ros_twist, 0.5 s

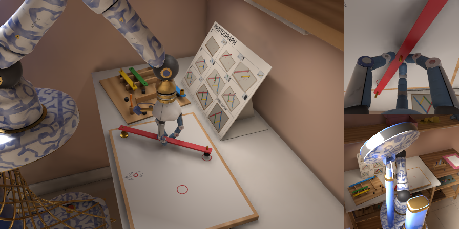R 497 -142 54, -3 -5 -100, 64 77 -6, 18, tips 0 -23 147, 13 9 144, -10 9 145. Base. Camera 304 -838 705, 23 76 -61, 95 -30 -2

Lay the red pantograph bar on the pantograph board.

twist: {linear: {x: -0.004, y: -0.006, z: 0.000}, angular: {x: 0.00, y: 0.00, z: 0.00}}
gripper: {position: 0.004}
thumb: {thumb_x: 0.000, thumb_y: 0.000, thumb_z: 0.000}
index: {index_x: 0.000, index_y: 0.000, index_z: 0.000}
middle: {middle_x: 0.000, middle_y: 0.000, middle_z: 0.000}
cmd_vel: {linear: {x: 0.000, y: 0.000}, angular: {z: 0.000}}
